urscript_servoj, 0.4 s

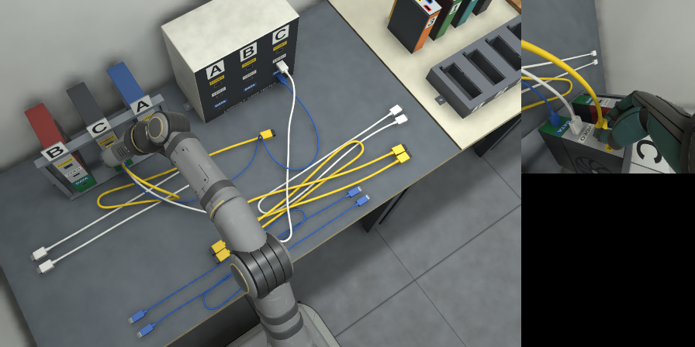R joints 14 36 17 63 38 55 -122, 652 78 153, 62 2 -78, -3 100 1, 6, tips 16 27 103, 14 53 105, 6 38 53. Torso joints 443. Base. Camera 93 60 1127, 32 -21 -92, -55 -83 0
servoj([0.2426, 0.6370, 0.2962, 1.0925, 0.6607, 0.9638, -2.1337])
rq_move(235)
set_thumb([0.016, 0.027, 0.103])
set_index([0.014, 0.053, 0.105])
set_middle([0.006, 0.038, 0.053])
set_torso([0.443])
set_base([0.000, 0.000, 0.0000])

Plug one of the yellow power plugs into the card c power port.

servoj([0.2354, 0.6684, 0.2908, 1.0568, 0.6539, 0.9591, -2.1295])
rq_move(255)
set_thumb([0.018, 0.059, 0.087])
set_index([0.019, 0.021, 0.088])
set_middle([0.006, 0.037, 0.053])
set_base([0.000, 0.000, -0.0002])
